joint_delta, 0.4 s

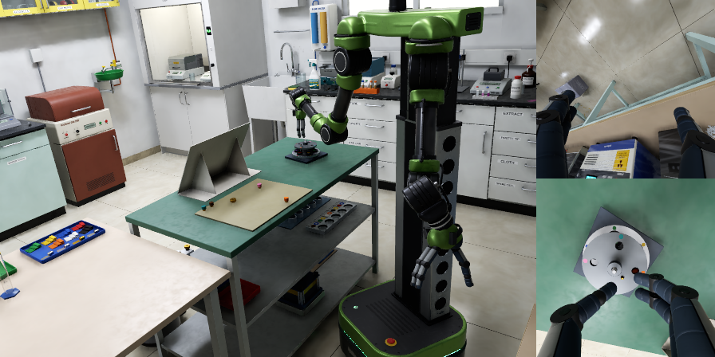R joints 87 19 100 -23 -87 -146, 72 -750 141, 2 2 -100, 58 81 3, 23, tips 0 -20 145, 12 19 146, -12 19 146. L joints 48 14 103 -37 -113 -69, 372 634 127, 25 28 -93, -95 23 -19, 126, tips 0 75 145, 12 -74 147, -12 -74 147. Torso joints 657. Base. Camera 1110 1389 848, -33 -87 -37, -92 39 -9

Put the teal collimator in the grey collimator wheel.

R378441592495469490498t500501500i500500500m500499501 B500500500
